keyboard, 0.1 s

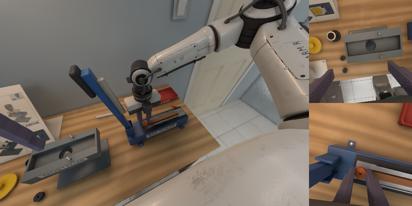R -47 422 267, -3 100 -2, 88 3 48, 26. L -338 245 66, 0 100 0, 91 0 41, 128. Base. Head -24 47. Camera 517, 0 73 68, 100 0 0

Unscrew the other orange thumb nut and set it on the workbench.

R> i1 q12 x26
